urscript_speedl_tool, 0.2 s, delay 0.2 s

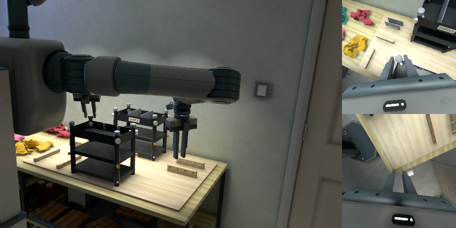R 61 496 1182, 0 100 0, 87 0 49, 25. L -412 439 1538, -3 87 49, 100 0 7, 35. Base. Camera 1511, 1 26 97, 100 -5 0

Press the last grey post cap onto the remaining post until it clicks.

speedl(in_tool([0.000, 0.000, 0.000, 0.00, 0.00, 0.00]), a=5) # right
rq_move(204) # right
speedl(in_tool([0.025, 0.004, -0.026, 0.01, 0.01, 0.00]), a=5) # left
rq_move(175) # left
set_base([0.000, 0.000, 0.00])
